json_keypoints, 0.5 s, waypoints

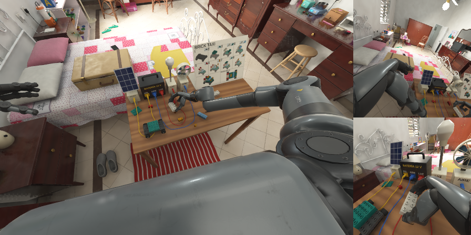R 558 -100 84, -21 66 -72, 96 29 -2, 57, tips 16 11 124, 27 84 125, 6 84 124, -14 42 57. L 468 389 395, 24 -77 -59, -95 -30 1, 96, tips 17 13 122, 29 -106 123, 6 -107 125, -18 -107 121. Camera 116 -16 707, 49 -11 -86, -22 -97 0
{"right": {"points": [582.9, -179.0, 170.5, 520.8, -111.1, 84.3, 594.4, -89.1, 82.8], "thumb": [16.3, 10.5, 123.7], "index": [26.9, 83.9, 124.9], "middle": [5.6, 83.9, 124.4], "ring": [-13.5, 42.4, 56.9]}, "left": {"points": [439.2, 481.8, 465.3, 412.3, 371.5, 395.5, 523.0, 406.3, 394.3], "thumb": [16.9, 12.7, 122.0], "index": [29.1, -106.0, 123.5], "middle": [5.6, -106.9, 124.6], "ring": [-18.0, -107.0, 121.0]}}

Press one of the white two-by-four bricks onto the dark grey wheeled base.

{"right": {"points": [479.8, -53.9, 212.3, 441.8, -15.9, 100.6, 503.7, -8.4, 99.5], "thumb": [21.3, 55.0, 110.7], "index": [24.9, 59.9, 120.9], "middle": [5.6, 60.8, 118.4], "ring": [-13.3, 41.6, 57.4]}, "left": {"points": [438.5, 482.9, 464.8, 411.7, 372.5, 394.9, 522.3, 407.4, 393.8], "thumb": [16.8, 12.6, 122.0]}}
